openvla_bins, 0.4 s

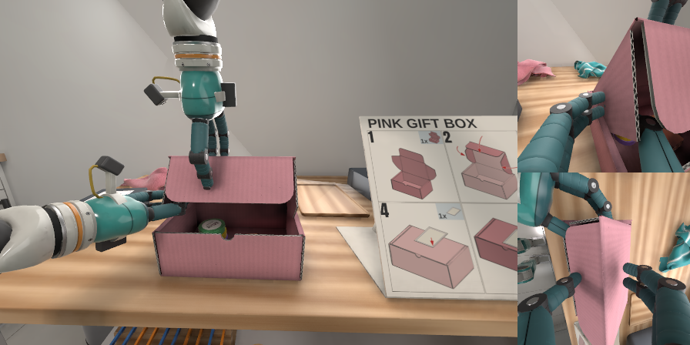R -79 -10 316, 0 87 49, 2 -49 87, 59, tips 0 -41 146, 12 35 146, -12 35 146. L -157 56 357, 39 -5 92, 92 7 -38, 0, tips 0 10 145, 12 -5 146, -12 -5 146. Base. Head 0 15. Camera 250, 0 -97 -26

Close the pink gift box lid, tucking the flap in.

128 128 129 128 128 128 110 128 130 128 128 128 128 128 128 128 128 128 128 128 128 128 0 128 128 128 128 128 128 128 128 128 128 128 128 128 128
